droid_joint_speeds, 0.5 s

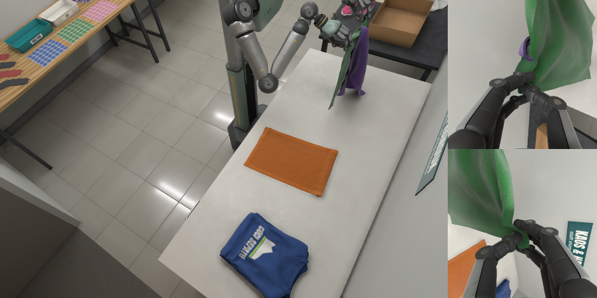R joints 37 22 -46 137 15 -105 36, 550 -68 1316, 82 9 -56, 57 -2 82, 0, tips 0 -9 143, 23 -5 144, 0 9 149, -23 -7 141. L joints 86 60 -69 140 -74 -33 153, 546 166 1309, 75 -25 -61, -62 3 -78, 0, tips 0 5 143, 23 11 141, 0 -12 149, -23 7 141. Torso joints 939. Base. Camera 810 -1233 2266, -39 37 -84, 82 55 -14

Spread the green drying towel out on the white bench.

[0.00, 0.00, 0.00, 0.00, 0.00, 0.00, 0.00, 1.00, 0.000, 0.000, 0.000, 0.000, 0.000, 0.000, 0.000, 0.000, 0.000, 0.000, 0.000, 0.000, 0.00, 0.00, 0.00, 0.00, 0.00, 0.00, 0.00, 1.00, 0.000, 0.000, 0.000, 0.000, 0.000, 0.000, 0.000, 0.000, 0.000, 0.000, 0.000, 0.000, 0.000, -0.010, -0.018, 0.000]
